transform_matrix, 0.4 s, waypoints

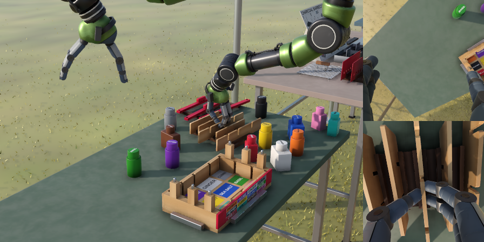R 470 -426 840, -11 -11 -99, -85 53 3, 0, tips 0 -9 144, 12 8 146, -12 8 146. L 736 87 1164, 17 -2 -99, -92 -36 -15, 126, tips 0 75 145, 12 -74 147, -12 -74 147. Base. Camera 310 1200 1529, 17 -91 -39, -98 -18 -1
right matrix: -0.521 -0.847 -0.106 0.470 -0.841 0.531 -0.106 -0.426 0.145 0.034 -0.989 0.840; gripper: 0.000; thumb: 0.000 -0.009 0.144; index: 0.012 0.008 0.146; middle: -0.012 0.008 0.146
left matrix: 0.348 -0.922 0.168 0.736 -0.934 -0.357 -0.024 0.087 0.082 -0.149 -0.985 1.164; gripper: 0.126; thumb: 0.000 0.075 0.145; index: 0.012 -0.074 0.147; middle: -0.012 -0.074 0.147
base: 0.000 0.000 0.000

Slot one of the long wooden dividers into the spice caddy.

right matrix: -0.733 -0.676 -0.080 0.471 -0.670 0.737 -0.090 -0.405 0.120 -0.012 -0.993 0.911; thumb: 0.000 0.010 0.134; index: 0.012 -0.008 0.139; middle: -0.012 -0.008 0.139
left matrix: 0.348 -0.922 0.168 0.736 -0.934 -0.357 -0.024 0.088 0.082 -0.149 -0.985 1.164
